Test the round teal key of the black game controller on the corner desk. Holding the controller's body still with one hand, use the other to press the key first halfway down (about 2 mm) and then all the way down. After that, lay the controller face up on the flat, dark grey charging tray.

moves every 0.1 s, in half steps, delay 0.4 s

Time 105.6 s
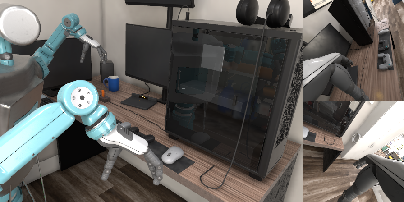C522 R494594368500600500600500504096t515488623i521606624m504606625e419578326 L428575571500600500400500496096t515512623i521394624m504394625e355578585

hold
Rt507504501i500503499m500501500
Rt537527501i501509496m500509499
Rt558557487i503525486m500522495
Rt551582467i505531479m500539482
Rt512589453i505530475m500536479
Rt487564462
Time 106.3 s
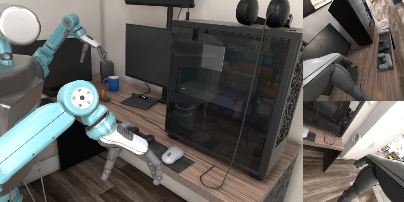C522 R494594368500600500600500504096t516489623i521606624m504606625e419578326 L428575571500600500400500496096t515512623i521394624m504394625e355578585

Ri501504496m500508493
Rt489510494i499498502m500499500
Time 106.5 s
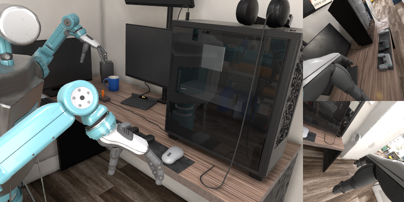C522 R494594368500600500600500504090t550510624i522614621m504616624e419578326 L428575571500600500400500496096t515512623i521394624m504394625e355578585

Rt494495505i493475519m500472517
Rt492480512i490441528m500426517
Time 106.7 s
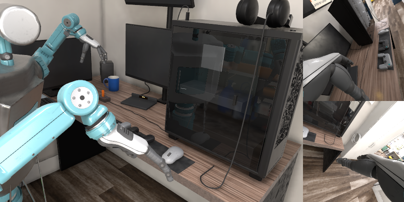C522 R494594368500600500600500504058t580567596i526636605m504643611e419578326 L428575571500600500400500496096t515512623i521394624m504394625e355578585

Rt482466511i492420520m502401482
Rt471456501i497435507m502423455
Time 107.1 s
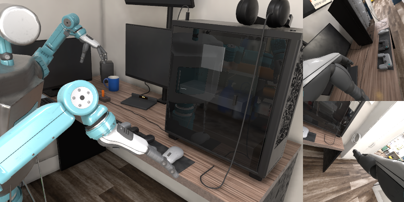C522 R494594368500600500600500504025t559599578i525635606m504645609e419578326 L428575571500600500400500496096t515512623i521394624m504394625e355578585

Rt490489497
Rt497497499i500498500m500500498
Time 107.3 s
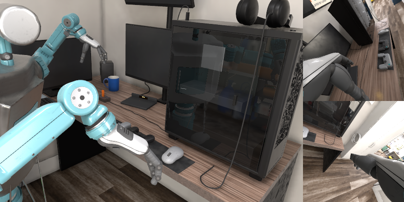C522 R494594368500600500600500504000t551583588i516589628m503579621e419578326 L428575571500600500400500496096t515512623i521394624m504394625e355578585

Rt497497499i500495499
L500502500
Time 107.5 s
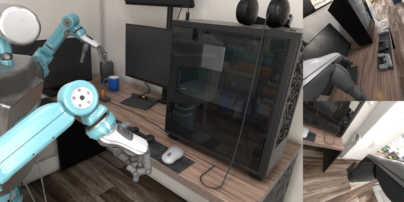C522 R494594368500600500600500504000t532557585i516556627m506545581e419578326 L428575571500600500400500496096t515512623i521394624m504394625e355578585

L502504500498500500500
L504506502496502500500
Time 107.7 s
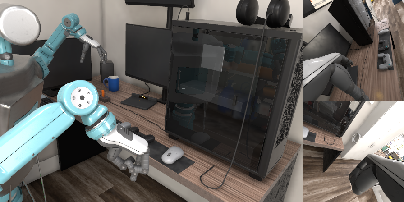C522 R494594368500600500600500504000t524547581i517553626m506543575e419578326 L428575571500600500400500496096t515512623i521394624m504394625e355578585

L506508502494502498500e502508500
L506510502492502498500e504516502
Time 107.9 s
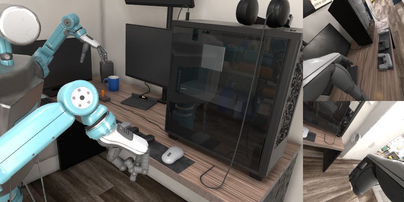C522 R494594368500600500600500504000t523546581i517551626m506543575e419578326 L428575571500600500400500496096t515512623i521394624m504394625e355578585

L508512502492502498500e504514502
L510516501490504499500e500514500
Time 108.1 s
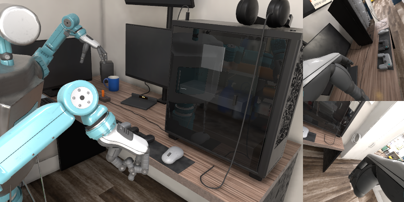C522 R494594368500600500600500504000t521544581i517548624m506544574e419578326 L428575571500600499400500496096t515512623i521394624m504394625e355578585

Re500504500 L512518501488504499500e504518498
L514520503488504499500e508524500
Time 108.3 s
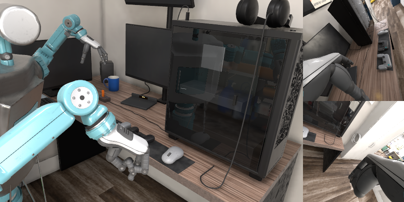C522 R494594368500600500600500504000t521544581i517548624m506544574e419578326 L429576571500600497400500497096t515512623i521394624m504394625e355579585

Re498496500 L514522501486504497500e506524498
L518526499484506497500e508526498
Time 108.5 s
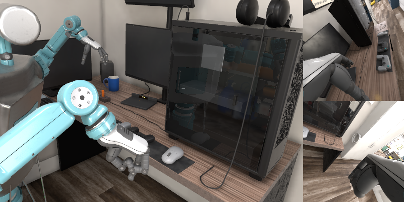C522 R494594368500600500600500504000t521544581i517548624m506544574e419578326 L430577571501600494400501498096t515512623i521394624m504394625e356580585

L522526497484508497500e508528498
L524530495484508497500e514530497
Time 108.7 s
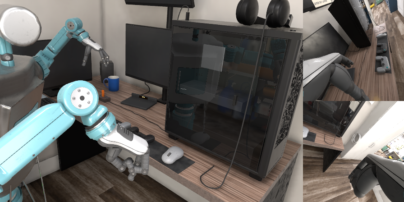C522 R494594368500600500600500504000t521544581i517548624m506544574e419579326 L431579571501599490400501500096t515512623i521394624m504394625e356582585

L528530493482508495500e518528497
L531532488480508495500e520530497
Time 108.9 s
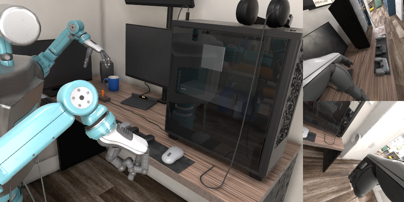C522 R494594368500600500600500504000t521544581i517548624m506544574e419579326 L432582571501599485400502501096t515512623i521394624m504394625e357585584

L535534486480510495500e520536495
L537534482480510495500e526536495
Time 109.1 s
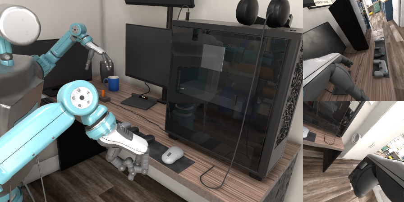C522 R494594368500600500600500504000t521544581i517548624m506544574e419578326 L435585570502598479400503504096t515512623i521394624m504394625e358587584

L541534478480512493500e528536495
L545536472480512493500e532534494
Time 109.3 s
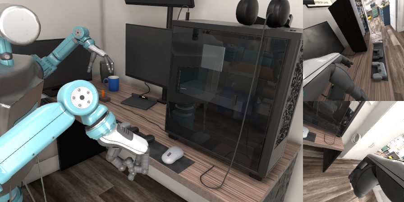C522 R494594368500600500600500504000t521544581i517548624m506544574e419578326 L438588569502596472400505507096t515512623i521394624m504394625e359591584

L548534467480514495500e536536492
L550534461480514495500e542532492
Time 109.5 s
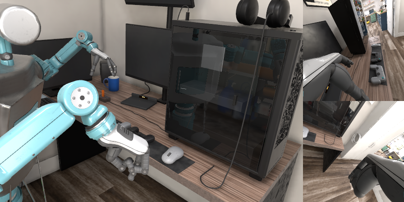C522 R494594368500600500600500504000t521544581i517548624m506544574e419578326 L441591567503594465401507510096t515512623i521394624m504394625e362594583

L554532455480516493500e544528492
L555532449482516493500e548530489
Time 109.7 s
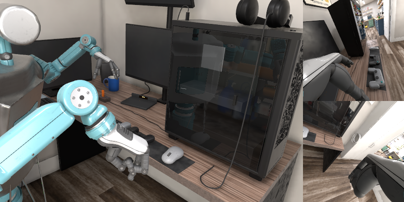C522 R494594368500600500600500504000t521544581i517548624m506544574e419578326 L446595565503590457401509514096t515512623i521394624m504394625e365598583

L555530443484516495500e551528487
L555528437484518495500e553524487
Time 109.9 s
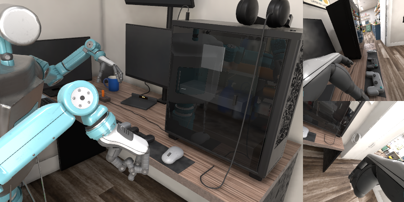C522 R494594368500600500600500504000t521544581i517548624m506544574e419578326 L451598561502587451402512518096t515512623i521394624m504394625e369601582

L557524433486518495500e555518487
L556522427488518495500e559514487
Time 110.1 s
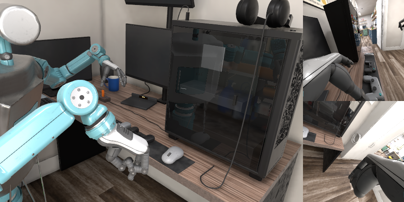C522 R494594368500600500600500504000t521544581i517548624m506544574e419578326 L456602556500583444404516523096t515512623i521394624m504394625e373604581

L552520425492518494500e559510487
L550520423494520494500e559506485
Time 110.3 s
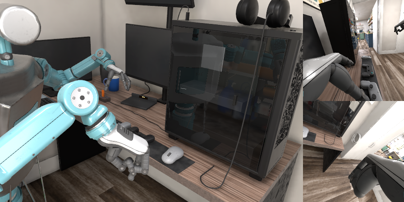C522 R494594368500600500600500504000t521544581i517548624m506544574e419578326 L462605550498579439406519528096t515512623i521394624m504394625e379607580

L548518421496520494500e559498485
L544516420498518496500e559492485
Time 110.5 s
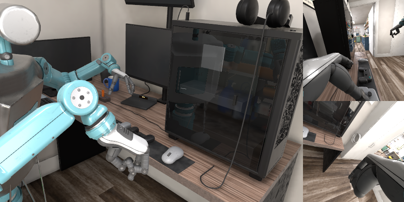C522 R494594368500600500600500504000t521544581i517548624m506544574e419578326 L468607542495576435408522533096t515512623i521394624m504394625e385609579

L538516422500516496500e557490487
L536518426504516496500e555484487
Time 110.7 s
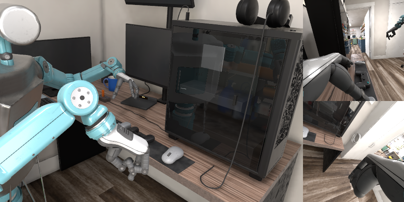C522 R494594368500600500600500504000t521544581i517548624m506544574e419578326 L473609534492574433411525539096t515512623i521394624m504394625e392610577

L532518430506516496500e553480487
L529518434508516496500e551474485
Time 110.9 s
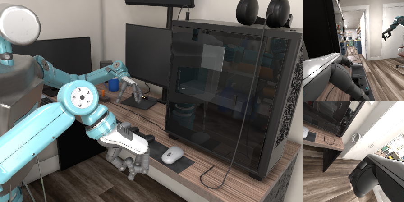C522 R494594368500600500600500504000t521544581i517548624m506544574e419578326 L478611526488573433415527545096t515512623i521394624m504394625e398610575

L525520441510514495500e549472487
L523520447514512495500e545468488
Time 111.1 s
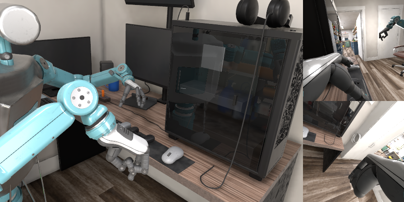C522 R494594368500600500600500504000t521544581i517548624m506544574e419578326 L482613517484573434418528551096t515512623i521394624m504394625e405608574

L522520457516512495500e541466488
L522520465516510493500e539464488
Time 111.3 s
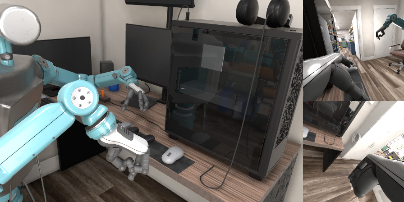C522 R494594368500600500600500504000t521544581i517548624m506544574e419578326 L485615509481575436422528556096t515512623i521394624m504394625e411606572

L520522471516508493500e534464490
L519520479518506493500e532462490
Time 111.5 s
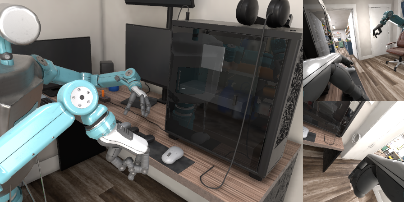C522 R494594368500600500600500504000t521544581i517548624m506544574e419578326 L488617503479577440426527562096t515512623i521394624m504394625e416603570

L519518485518506493500e528462491
L518518493518506493500e526462491
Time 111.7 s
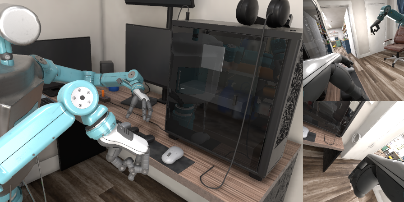C522 R494594368500600500600500504000t521544581i517548624m506544574e419578326 L490619498477581446429525566096t515512623i521394624m504394625e421600569

L518518499518504495500e522462491
L518514505518502493500e518464493
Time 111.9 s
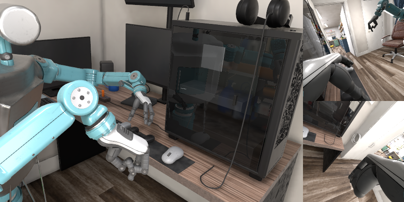C522 R494594368500600500600500504000t521544581i517548624m506544574e419578326 L493622495478585451432523570096t515512623i521394624m504394625e425596568

L516512507516502493500e516466493
L517512511516502493500e516470493
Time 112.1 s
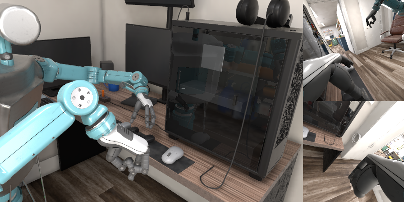C522 R494594368500600500600500504000t521544581i517548624m506544574e419578326 L495624494479588458435520573096t515512623i521394624m504394625e428592566

L517510513516502495500e512472493
L515506513514500495500e510474495
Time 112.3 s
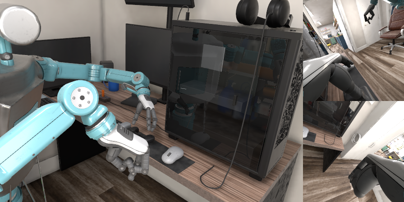C522 R494594368500600500600500504000t521544581i517548624m506544574e419578326 L497626494480591464436516575096t515512623i521394624m504394625e430588565

L513504513512500495500e504476498
L511504513510500495500e504480498
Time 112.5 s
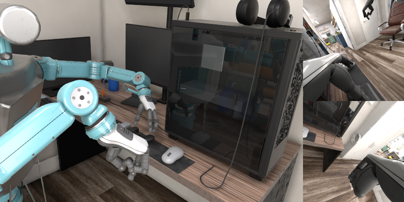C522 R494594368500600500600500504000t521544581i517548624m506544574e419578326 L498627495482594469437513577096t515512623i521394624m504394625e432584565

L509502512508500496500e504484498
L507502510506500498500e502488498
